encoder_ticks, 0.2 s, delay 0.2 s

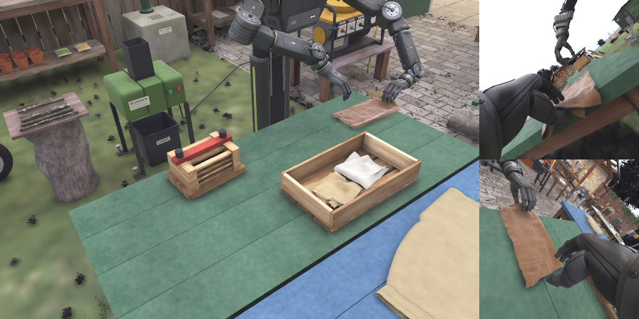R joints 95 53 -123 121 32 -39 71, 481 -137 101, 7 4 -100, 86 50 9, 34, tips 12 16 105, 18 62 105, 4 63 105, -10 63 102, -23 65 92. L joints 65 30 -115 49 19 64 47, 540 97 16, 7 -68 -73, -7 73 -68, 19, tips 13 -26 104, 17 -57 105, 4 -58 105, -11 -56 102, -24 -58 92. Torso joints 743. Base. Camera 1391 -1245 858, -66 44 -60, 59 80 -6
3125,2646,652,3428,2408,1607,2851,34,12,16,105,18,62,105,4,63,105,-10,63,102,-23,65,92,2790,2388,734,2609,2266,2773,2581,19,13,-26,104,17,-57,105,4,-58,105,-11,-56,102,-24,-58,92,743,0,0,2048

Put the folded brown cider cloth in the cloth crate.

3125,2646,652,3428,2408,1607,2851,34,12,16,105,18,62,105,4,63,105,-10,63,102,-23,65,92,2792,2393,734,2613,2265,2773,2581,7,13,-31,105,17,-49,105,4,-47,106,-11,-48,102,-23,-50,92,743,0,0,2048
